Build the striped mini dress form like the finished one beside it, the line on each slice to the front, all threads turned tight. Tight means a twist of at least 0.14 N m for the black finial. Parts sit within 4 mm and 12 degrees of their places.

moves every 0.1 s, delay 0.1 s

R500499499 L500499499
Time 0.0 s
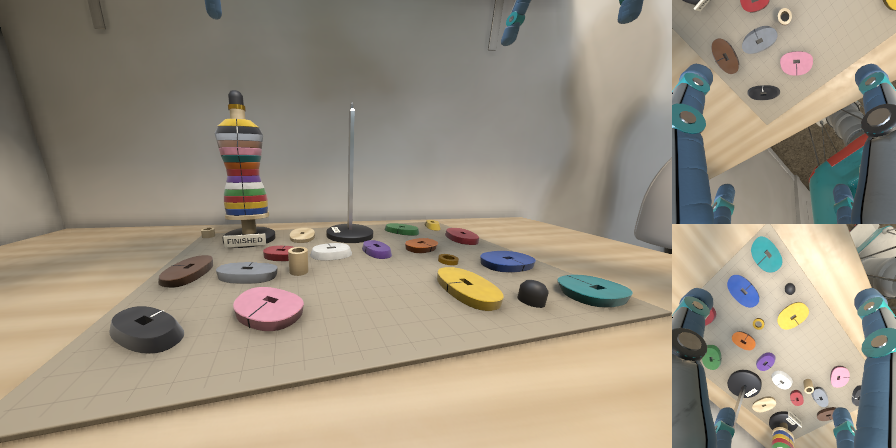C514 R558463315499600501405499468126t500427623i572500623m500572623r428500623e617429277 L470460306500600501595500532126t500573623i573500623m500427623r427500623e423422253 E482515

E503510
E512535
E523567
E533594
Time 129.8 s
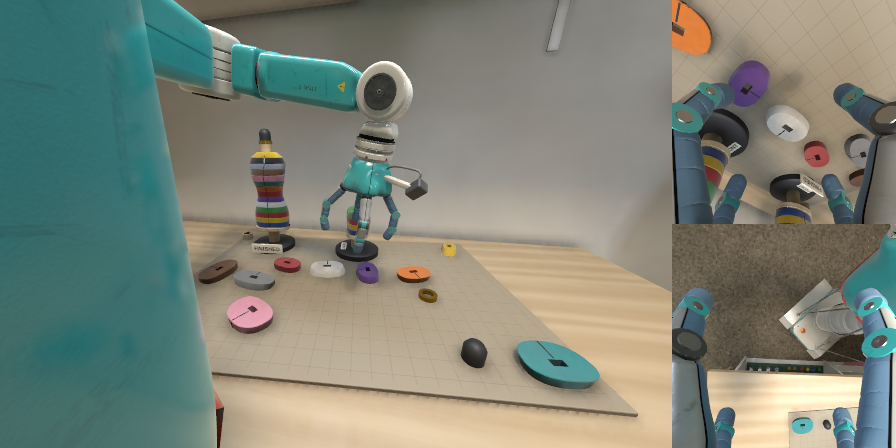C518 R578458214489594468436518575126t500427623i572500623m500572623r428500623e584418159 L507537345485598515504516401098t500556623i556500623m500444623r444500623e446470356 E556518

L494503492498461497500
L493502496499461496500e492497498
L493502500499461497500
L492501504500461497500
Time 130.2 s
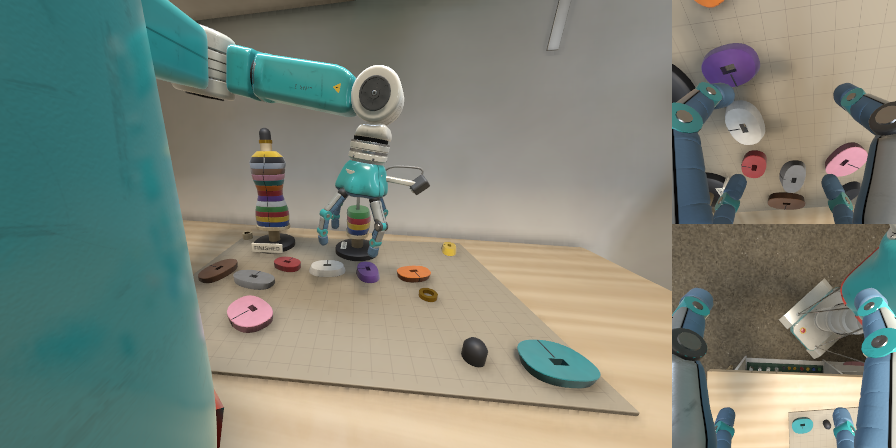C518 R578458214489594468436518575126t500427623i572500623m500572623r428500623e584418159 L505538342485599503559511420098t500556623i556500623m500444623r444500623e444470356 E556518

L492501507500461497500
L491502509501461498500
L490502511501461498500
L491503513501461498500
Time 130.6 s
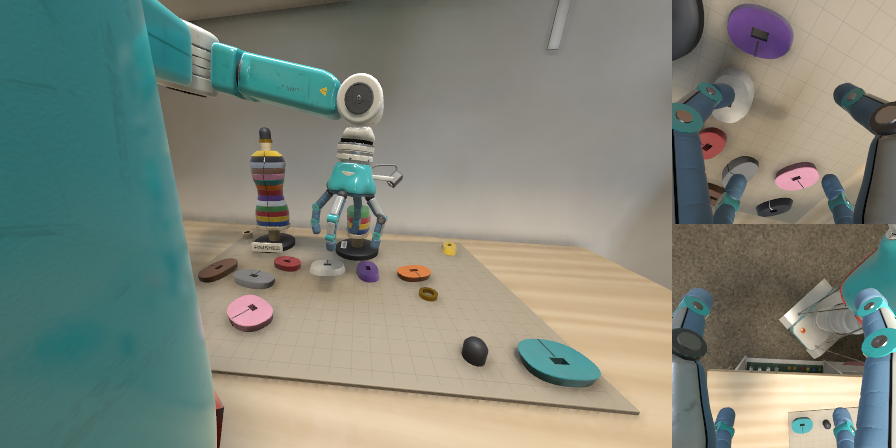C518 R578457214489594468436518575126t500427623i572500623m500572623r428500623e584418160 L501539345490599496594508467098t500556623i556500623m500444623r444500623e438469355 E556518

L490504513501461499500
L489504512501461499500
L489504512502461499500e488494496
L488505512502462500500e490494496
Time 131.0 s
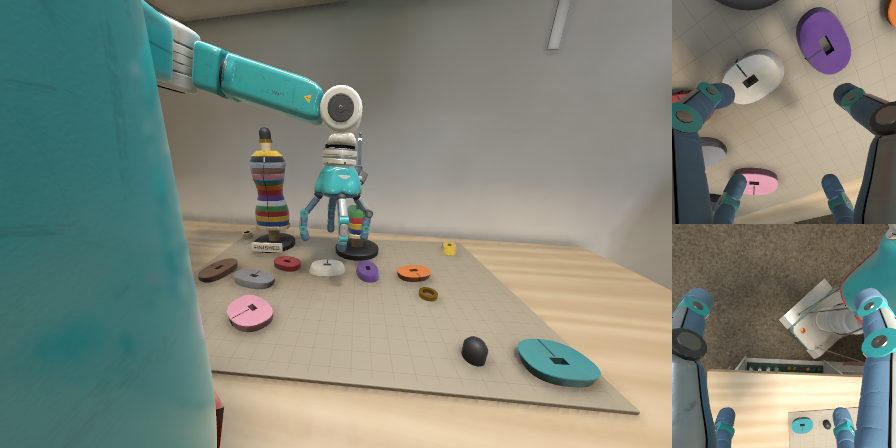C518 R578458214489594468436518575126t500427623i572500623m500572623r428500623e584418160 L497542351496600493596506526098t500556623i556500623m500444623r444500623e431467353 E556518

L488506511502462500500
L488506509502461500500
L488505508502461500500
L488506507501461500500
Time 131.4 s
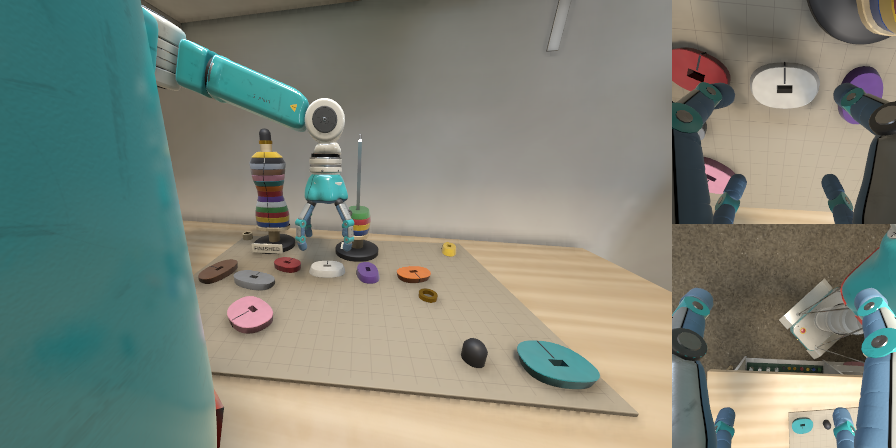C518 R578458214489594468436518575126t500427623i572500623m500572623r428500623e584418159 L492545356500600495566504575098t500556623i556500623m500444623r444500623e425466351 E556518

L489506505501462501500
L490506505501461501500
L491507503501461501500
L492507502501461502500
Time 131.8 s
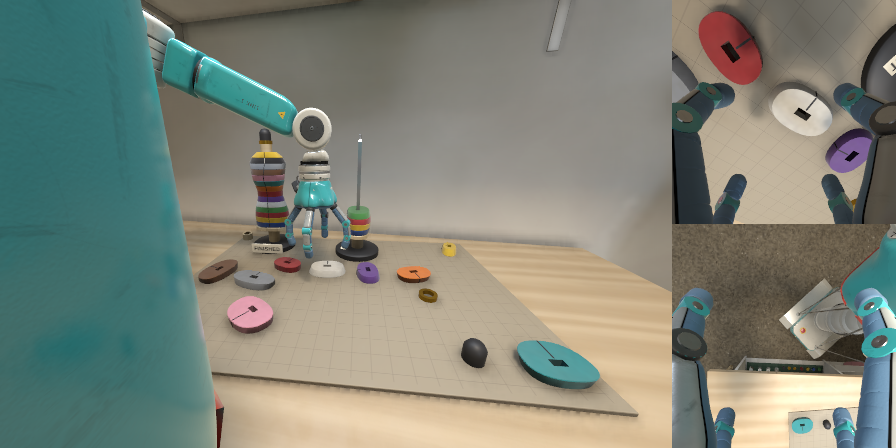C518 R578458214489594468436518575126t500427623i572500623m500572623r428500623e584418159 L488548358502600497512503599098t500556623i556500623m500444623r444500623e422465349 E556518

L493506502501462502500
L495506501501463502500
L496506501501466502500
L498504500501473501500
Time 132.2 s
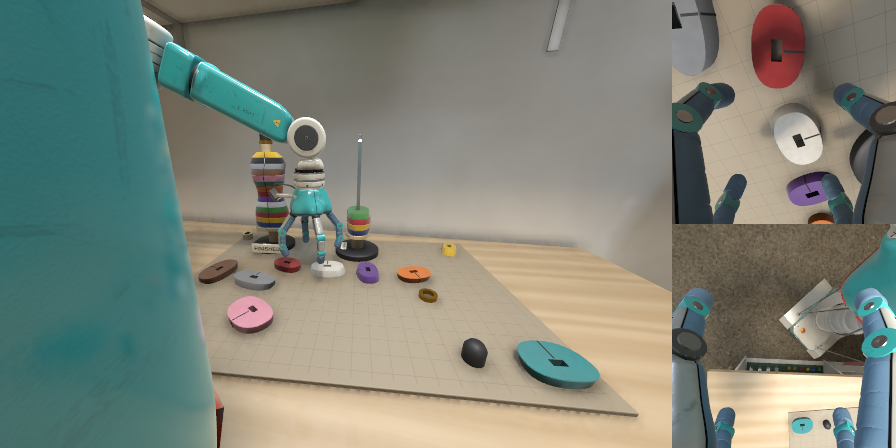C518 R578458214489594468436518575126t500427623i572500623m500572623r428500623e584418159 L485552359501600499457501590098t500556623i556500623m500444623r444500623e421465349 E556518

L498503500500481501500
L499501500500490500500
hold
hold
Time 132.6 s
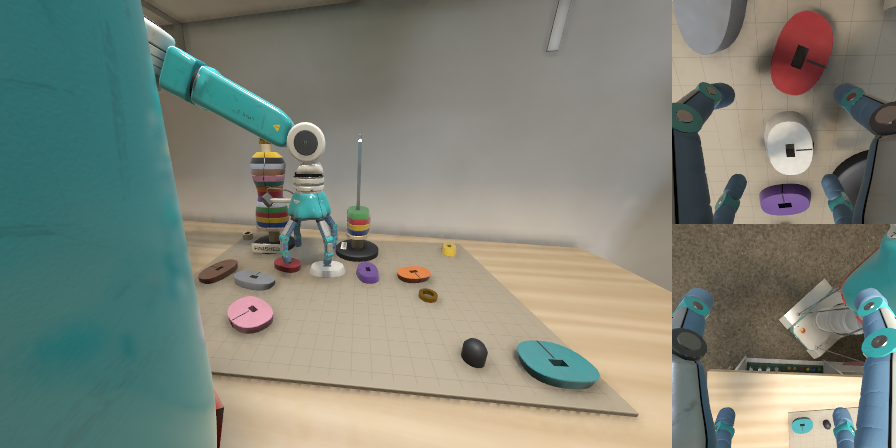C518 R578458214489594468436518575126t500427623i572500623m500572623r428500623e584418159 L484553359500600500437500577098t500556623i556500623m500444623r444500623e421466349 E556518

hold
L500510502500500500500t500498500i498500500m500503500r502500500
L501521505t500494500i492500500m500509500r508500500e509507505
L500523504t500499500i499500500m500502500r502500500e509508505
L500517502t500495500i494500500m500506500r507500500
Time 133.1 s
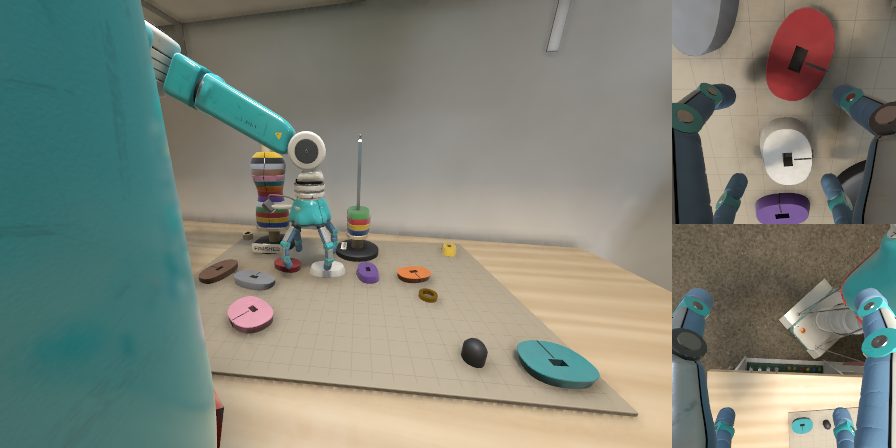C518 R578458214489594468436518575126t500427623i572500623m500572623r428500623e584418160 L485558360500600500437500577093t500554623i553500623m500447623r446500623e423468350 E556518

L499510499500499500500t500499500i501500500m500499500r499500500
Li495500500m500504500r505500500
Lt500501500i502500500m500498500r498500500
Lt500501500
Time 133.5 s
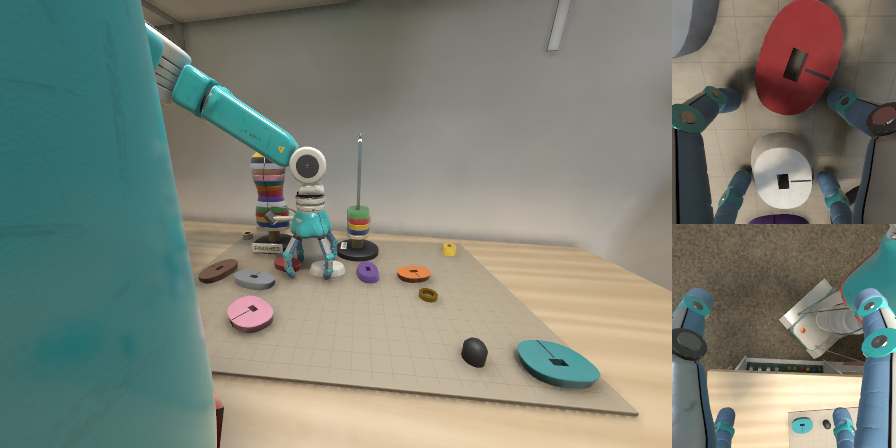C518 R578458214489594468436518575126t500427623i572500623m500572623r428500623e584418160 L485563361500600500436500577087t500551623i549500623m500451623r450500623e425470351 E556518

Lt500497500i496500500m500504500r504500500
Lt500488500i489500500m500511500r510500500
Lt500495500i494500500m500507500r507500500
Lt500490499i485500498m500515498r517500498
Lt500484496i476500494m500524494r527500494
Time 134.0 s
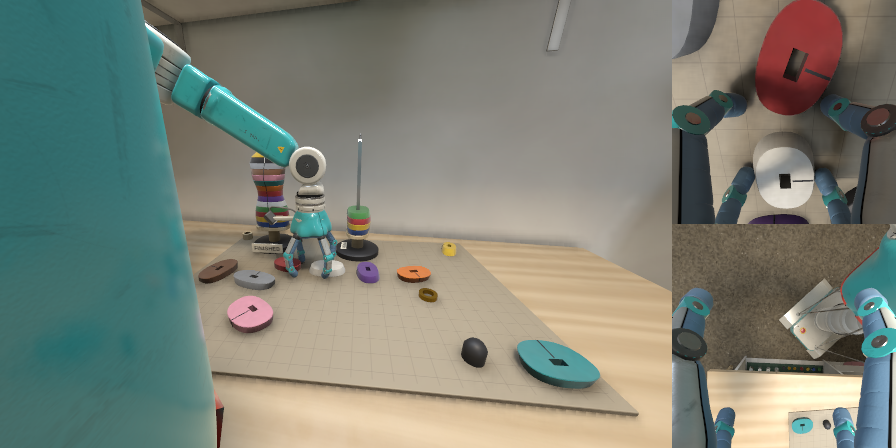C518 R578458214489594468436518575126t500427623i572500623m500572623r428500623e584418160 L485563361500600500436500577074t500544623i544500623m500457623r455500623e425470351 E556518

Lt500482496i476500493m500526493r527500493
L500497500500501500500t500502501i506500501m500502500r502500500
L500484501500503500500
L500468502500507500500i515500504m500503500
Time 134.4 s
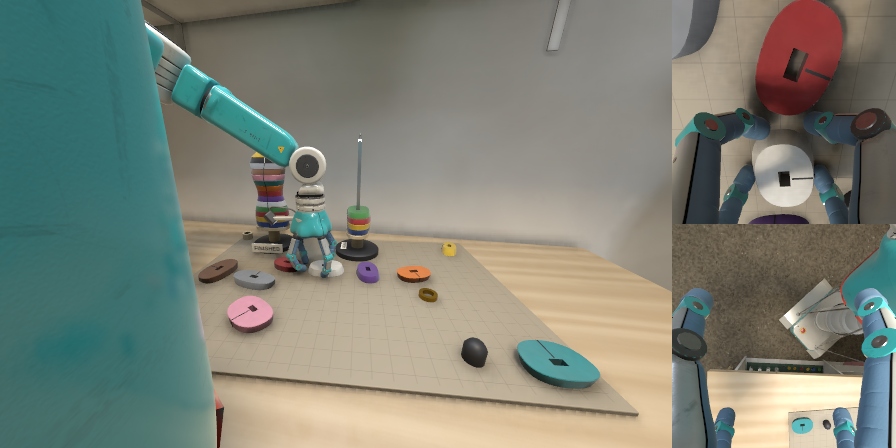C518 R578458214489594468436518575126t500427623i572500623m500572623r428500623e584418160 L485563361500600500436500577058t500530621i524500619m500458623r459500623e425470351 E556518

L500454504500520500500r504500500
L500447506500534500500m500505500r505500500
L501446508500539500500t500501500m500506500
L502448508500541499500r506500500
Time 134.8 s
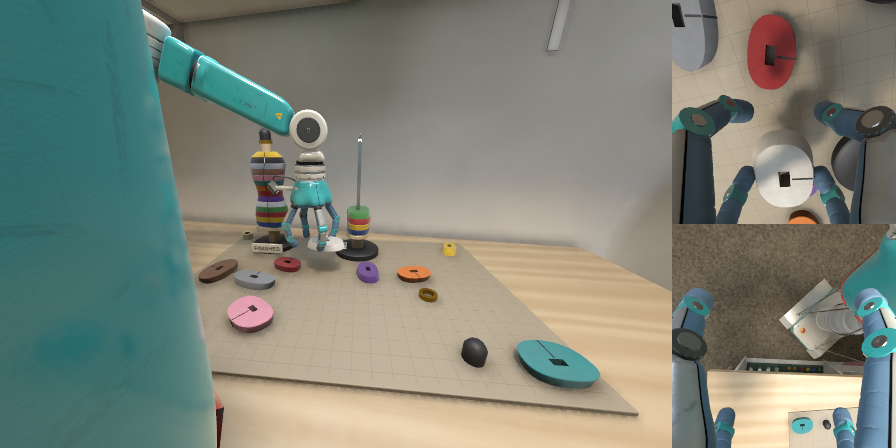C518 R578458214489594468436518575126t500427623i572500623m500572623r428500623e584418160 L485545363500600500462500592068t500539623i539500623m500457623r457500623e420463348 E556518

L504451507500541499500m500507500r507500500
L505453507500541500500
L505457508500541500500m500507499r508500499
L506462509500541500500m500508499r508500499
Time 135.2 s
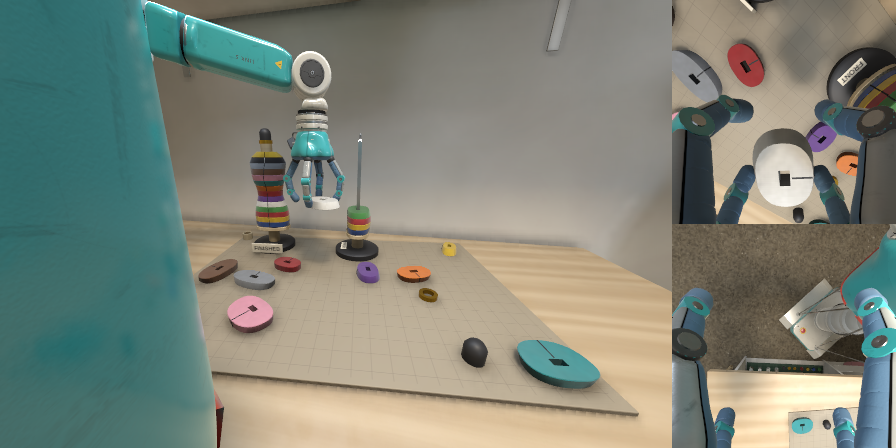C518 R578458214489594468436518575126t500427623i572500623m500572623r428500623e584418160 L486523366500600500522500598068t500539623i539500623m500458624r458500624e418458346 E556518

L506466509500541500500
L505468509500541500500m500509499r509500499
L505471509500541499500
L505474509500541499500
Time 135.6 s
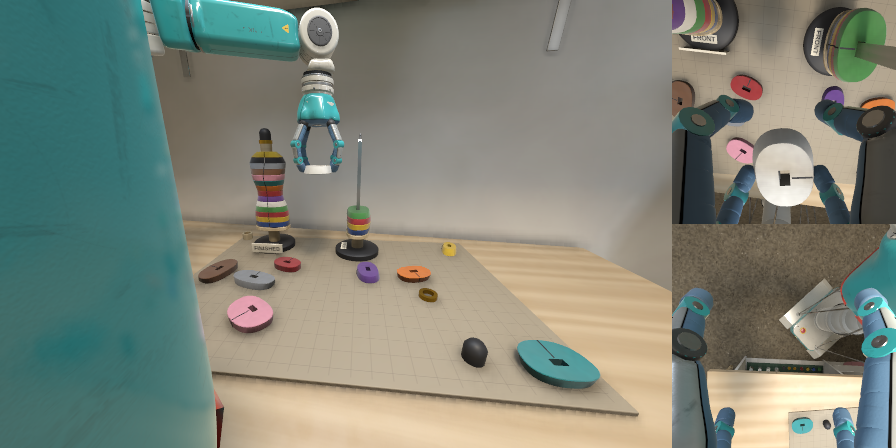C518 R578458214489594468436518575126t500427623i572500623m500572623r428500623e584418160 L489508370500600500575501567068t500539623i539500623m500458624r458500624e421457347 E556518

L504476508500541500500m500510498r510500498e509496503
L503477508501541500500
L502479507501541499500r511500498
L500482507500540500500m500511498
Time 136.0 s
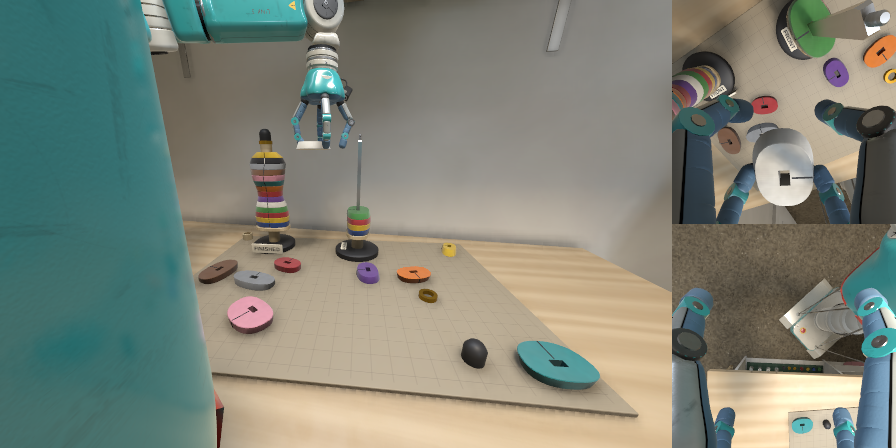C518 R578458214489594468436518575126t500427623i572500623m500572623r428500623e584418159 L491498374500600500599500511067t500539623i539500623m500459623r458500623e424456348 E556518

L500483506500540500500r511500498
L502485506500541500500
L503487505500541500500m500512498r512500498
L504489504500541499500
